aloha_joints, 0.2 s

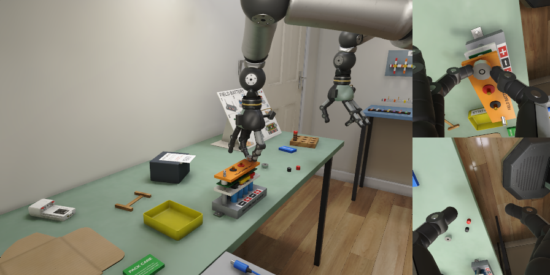R joints 112 35 -116 121 -70 8 -6, 448 -160 176, 0 -1 -100, -100 1 0, 62, tips 0 -41 138, 23 102 129, 0 39 140, -23 101 131. L joints 106 48 -120 106 -70 6 133, 506 287 131, -1 0 -100, -98 22 1, 20, tips 0 21 144, 23 -84 143, 0 -17 146, -23 -78 145. Torso joints 745. Base. Camera -48 949 428, 73 -63 -27, -66 -75 -1
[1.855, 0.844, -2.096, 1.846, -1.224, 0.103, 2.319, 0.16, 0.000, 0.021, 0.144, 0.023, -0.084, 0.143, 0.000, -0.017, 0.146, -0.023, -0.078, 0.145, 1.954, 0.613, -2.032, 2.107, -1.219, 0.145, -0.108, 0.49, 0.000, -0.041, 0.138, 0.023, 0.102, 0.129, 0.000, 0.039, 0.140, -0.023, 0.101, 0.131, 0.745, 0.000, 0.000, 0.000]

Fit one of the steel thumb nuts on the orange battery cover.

[1.894, 0.824, -2.153, 1.849, -1.190, 0.122, 1.869, 0.05, 0.000, 0.007, 0.139, 0.023, -0.090, 0.139, 0.000, 0.003, 0.138, -0.023, -0.078, 0.145, 1.955, 0.613, -2.031, 2.107, -1.220, 0.145, -0.108, 0.49, 0.000, -0.041, 0.138, 0.023, 0.102, 0.129, 0.000, 0.039, 0.140, -0.023, 0.103, 0.128, 0.745, 0.000, 0.000, 0.000]
